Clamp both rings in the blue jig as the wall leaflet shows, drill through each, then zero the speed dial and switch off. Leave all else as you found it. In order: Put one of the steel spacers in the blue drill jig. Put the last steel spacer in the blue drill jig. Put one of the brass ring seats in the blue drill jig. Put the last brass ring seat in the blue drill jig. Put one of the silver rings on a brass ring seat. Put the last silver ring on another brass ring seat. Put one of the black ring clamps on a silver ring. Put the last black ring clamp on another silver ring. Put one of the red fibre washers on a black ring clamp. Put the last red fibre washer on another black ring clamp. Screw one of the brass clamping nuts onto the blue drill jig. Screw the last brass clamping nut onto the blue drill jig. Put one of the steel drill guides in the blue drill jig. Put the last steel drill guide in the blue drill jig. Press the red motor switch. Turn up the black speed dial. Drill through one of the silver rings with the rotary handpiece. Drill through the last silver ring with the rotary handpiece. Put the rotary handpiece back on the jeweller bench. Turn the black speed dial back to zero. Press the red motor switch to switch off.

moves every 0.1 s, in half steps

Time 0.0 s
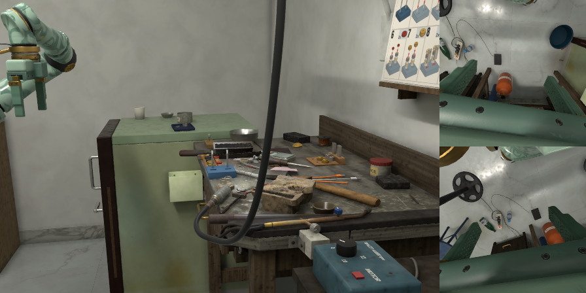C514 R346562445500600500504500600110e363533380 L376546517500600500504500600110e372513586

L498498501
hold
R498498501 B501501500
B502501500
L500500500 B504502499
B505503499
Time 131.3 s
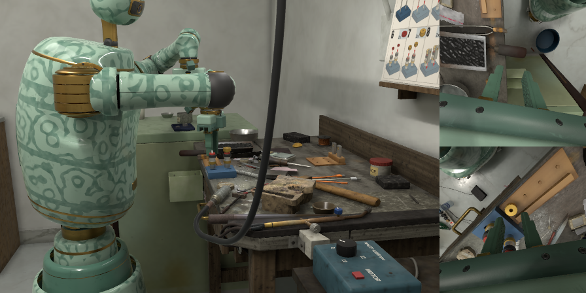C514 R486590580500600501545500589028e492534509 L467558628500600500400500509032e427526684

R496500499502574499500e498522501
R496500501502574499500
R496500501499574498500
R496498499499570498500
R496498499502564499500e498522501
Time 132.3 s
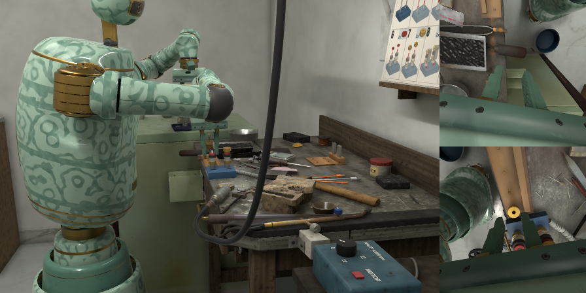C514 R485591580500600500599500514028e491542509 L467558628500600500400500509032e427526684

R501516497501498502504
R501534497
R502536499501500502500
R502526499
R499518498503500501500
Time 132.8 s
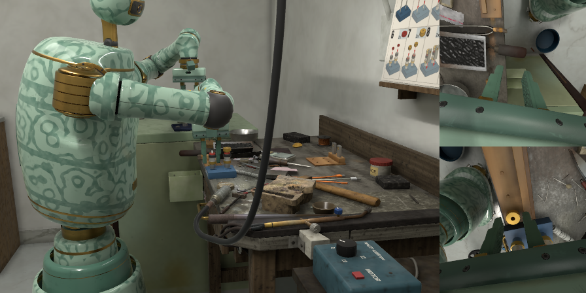C514 R485597580499600501599501515032e491546508 L467558628500600500400500509032e427526684

R497514499
R500508500500500500500
R500502500
hold
R500500500500500500483
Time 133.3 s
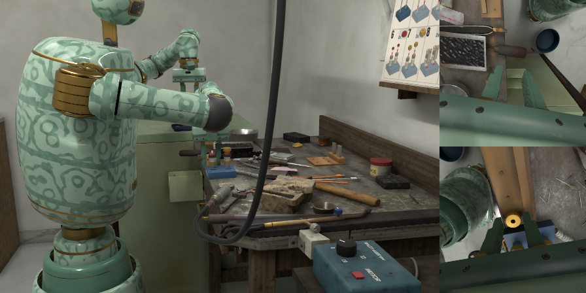C514 R485600580498600501599502514032e490547508 L467558628500600500400500509032e427526684

hold
hold
hold
R497498499
R497492499500500500491
R500484500
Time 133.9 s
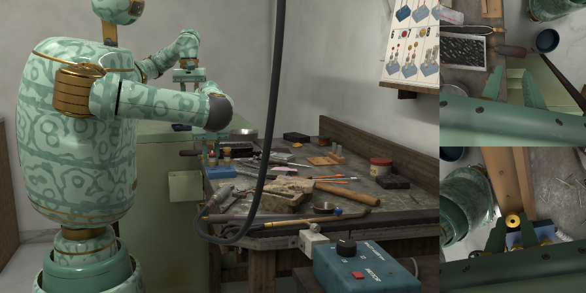C514 R485598580498600501599502514023e490547508 L467558628500600500400500509032e427526684

R500486500
hold
hold
R500482500
R500460500
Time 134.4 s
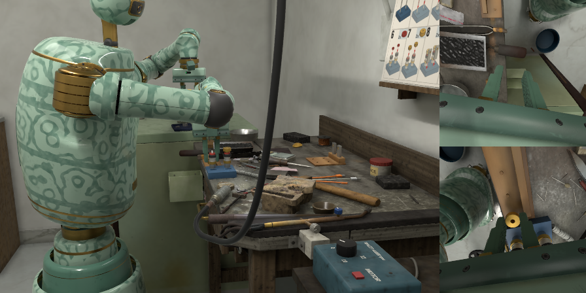C514 R485595580498600501599502515023e491545508 L467558628500600500400500509032e427526684

R498432501e505464502
R497414499500496500500
R499430492498470501500
R501460485498442501500
R503484480498426501500
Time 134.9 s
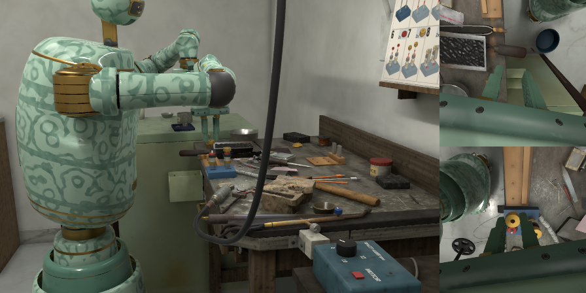C514 R485579578498600501590501544023e492533507 L467558628500600500400500509032e427526684

R503494478498418501500e505478479
R503498478498416501500e504484477
R503500478499414498500e504480477
R501500478499414498500e503478478
R501498478498418501500e503480478
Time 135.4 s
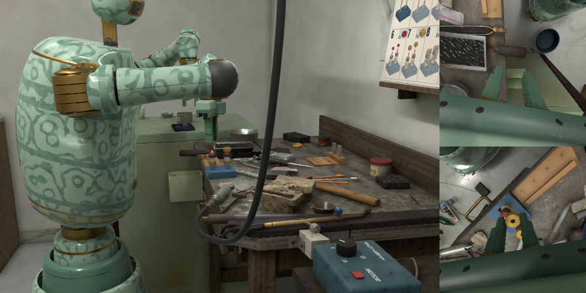C514 R486579572500600500530500595023e494527501 L467558628500600500400500509032e427526684

R501498480498422501500e502482482
R502502482498434501500
R500504487500454500500 L500498500
R499506492500476500500
R501506496
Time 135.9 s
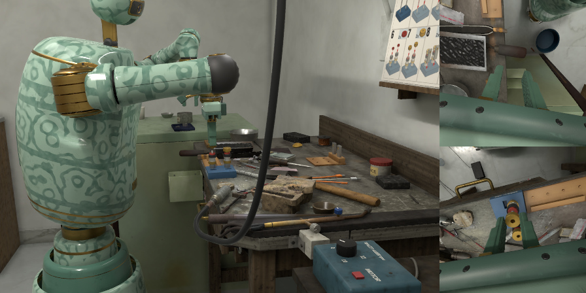C514 R486580568500600500486500599023e494524497 L467558628500600500400500509032e427526684

R500502500500498500500
hold
hold
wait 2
R496502499
R494506500
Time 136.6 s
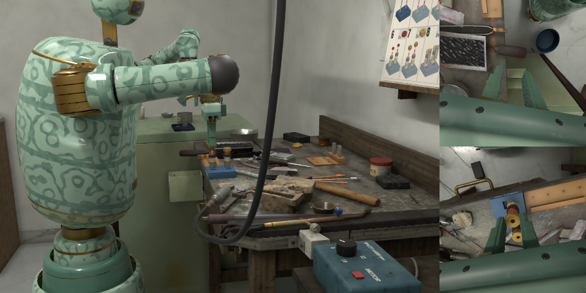C514 R486580569500600500486500599023e494524497 L467558628500600500400500509032e427526684

R496508499
R498506501
R498504501
R498504501
R499504498
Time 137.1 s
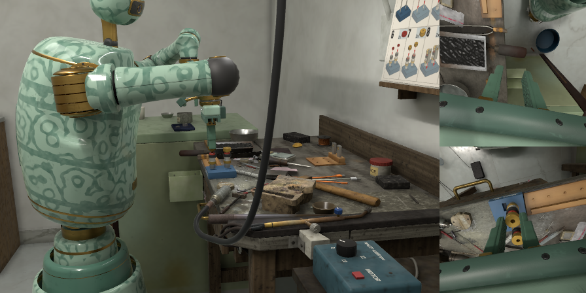C514 R486582569500600500486500599023e494525497 L467558628500600500400500509032e427526684

R499504498500504500500
R498502501500526500500
R498500501500554500500
R498500501502582499500e501526497
R498500501502602499500
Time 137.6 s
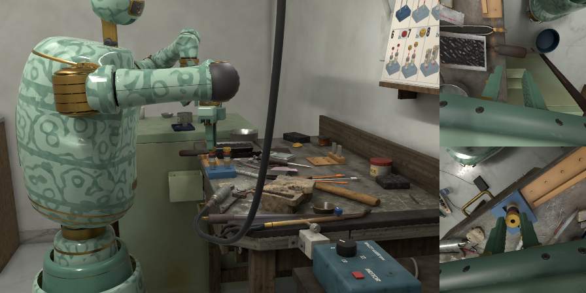C514 R486583569500600500533500594023e494528497 L467558628500600500400500509032e427526684

R498500501504612499500
R496500501504614499500e500536500
R496500501504614499500
R496500501504612499500
R496500501504614499500e496536506
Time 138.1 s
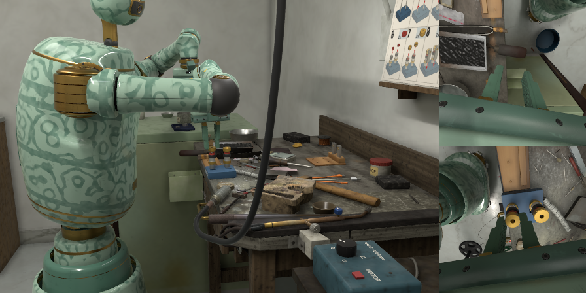C514 R486583569500600500599500515023e494536498 L467558628500600500400500509032e427526684

R496500501502612499500
R496500501502612499500e499512503
R496500501504614499500e500504500
R496500501504614499500e500502500
R496500501502612499500e500498500
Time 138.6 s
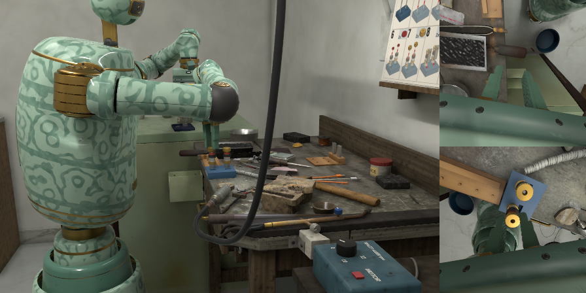C514 R486583568500600500560500420023e494540498 L467558628500600500400500509032e427526684

R496500501502614499500e500498500
R496500501502614499500e499504503
R496500501502614499500e499504503
R496500501502612499500e500502500
R496500501504612499500e500502500
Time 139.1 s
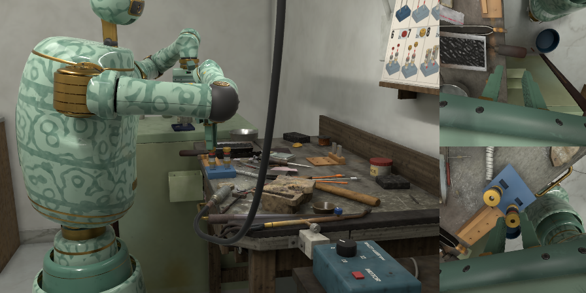C514 R486583568500600499457499410023e494540499 L467558628500600500400500509032e427526684

R496500501504614499500e499502498
R496500501504614499500e500502500
R496500501502612499500e500506500
R496500501504612501500
R496500501504610499500
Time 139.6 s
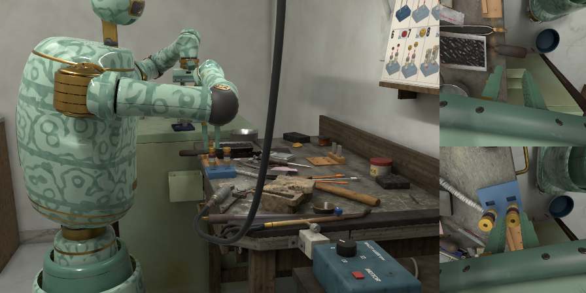C514 R486583568500600500400500495023e494542499 L467558628500600500400500509032e427526684

R496500501502592499500
R496500501502564499500
R496500501502510499500
R496500501500458500510
R496500501498418501508
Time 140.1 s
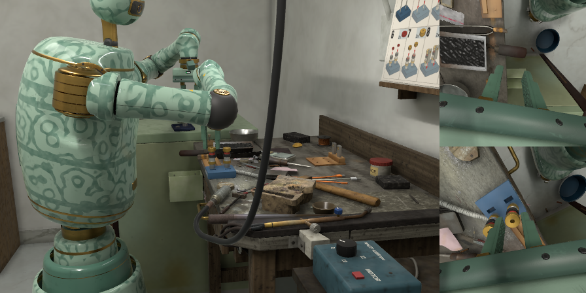C514 R486583568500600500400500509033e493544499 L467558628500600500400500509032e427526684

R498500501498394501500
R500500500498386501500
R500500500498386501500
R500500500498388501500e502472495
R501498497499388503500
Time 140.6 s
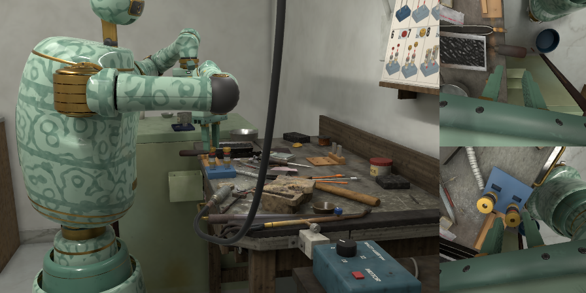C514 R486583569500600500445500417031e494535498 L467558628500600500400500509032e427526684

R501498497498386501500
R500500500498386501500
R498500501498388501500
R500500500498386501500e499478498
R501500497498386501500
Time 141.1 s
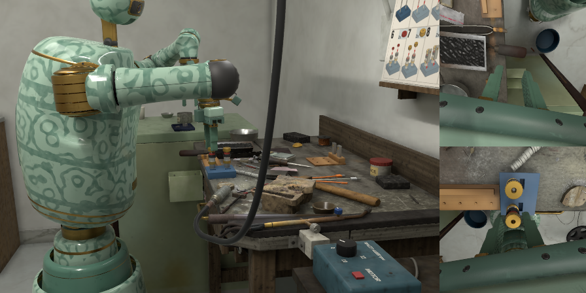C514 R486584569501600500548499412031e494527498 L467558628500600500400500509032e427525684

R500498500499388503500
R500498500498388501500
R500500500498386501500
R499500498498386501500
R499498498498388501500e498484501
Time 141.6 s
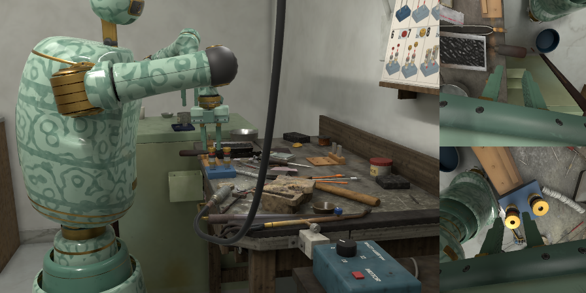C514 R486584569501600500600499501031e494519498 L467558628500600500400500509032e427525684

R500498500498386501500
R500500500499386503500
R499500498499388503500
R500500500498388501500
R500500500498386501500
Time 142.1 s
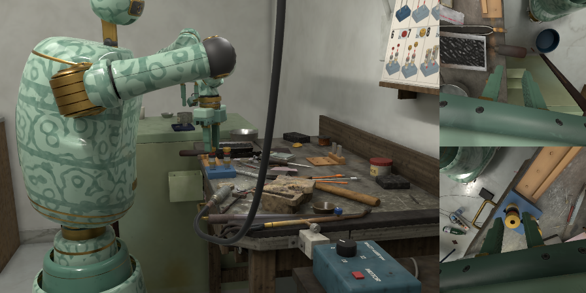C514 R486584569500600501545499589031e493515498 L467558628500600500400500509032e427526684

R500498500498386501500e497490503
R499500498498386501500
R499500498498390501500
R498500501498408501500
R498500501498432501500
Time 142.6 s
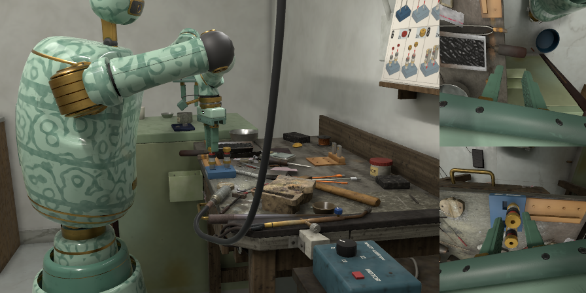C514 R486584569499600501452499588031e492511499 L467558628500600500400500509032e427525684

R499500498498462501500
R499498498
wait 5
R498498501
hold
hold
hold
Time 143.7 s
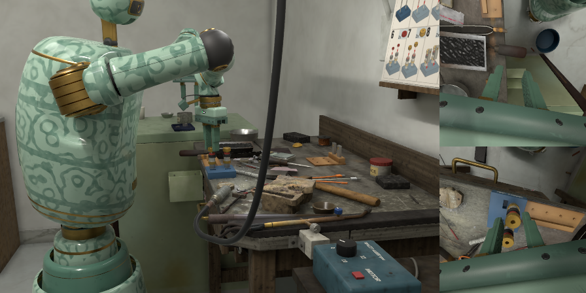C514 R486584569499600500443499582031e491510499 L467558628500600500400500509032e427525684

R499500498501526497484
R499500498501556497500
R498498501502582499500
R499498498503604501500
R499500498502614499500e506520494
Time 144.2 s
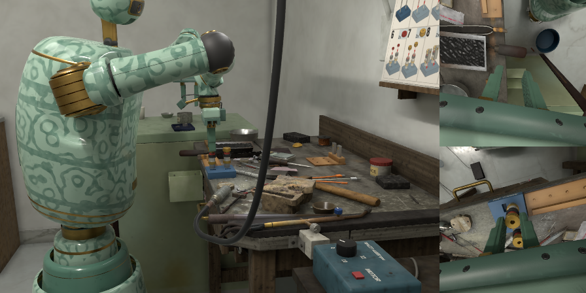C514 R486584569500600500499500600023e492512499 L467558628500600500400500509032e427525684

R500500500502614499500
R498500501504614499500
R498500501504614499500
R498500501504614499500
R498500501504612499500
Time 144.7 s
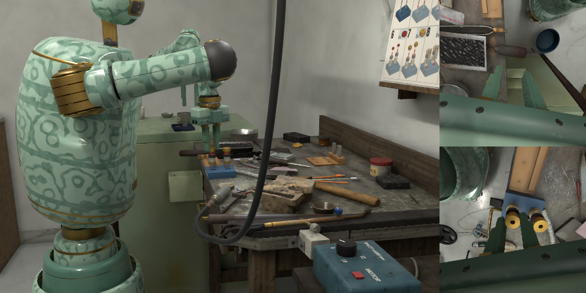C514 R486584568500600500588500547023e493517498 L467558628500600500400500509032e427526684

R498500501504614499500
R498500501504614499500e504524494
R498500501501612497500
R498500501501612497500
R498500501502614499500e503528497
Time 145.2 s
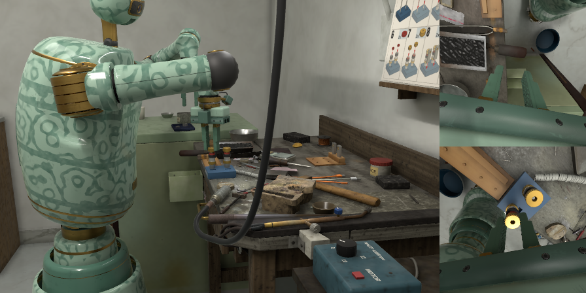C514 R486584568500600500583500444023e494523498 L467558628500600500400500509032e427526684

R498500501504614499500
R498500501502614499500
R498500501502614499500e501534502
R498500501502612499500
R498500501504612499500
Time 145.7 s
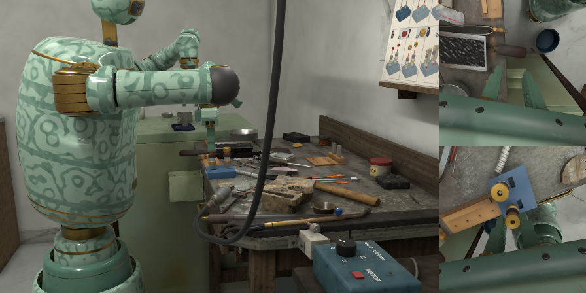C514 R486584568500600499489499401023e494531498 L467558628500600500400500509032e427525684

R496500501502614499500
R496500501502614499500
R496500501502614499500
R496498501504614499500
R496498501504612499500e495542504
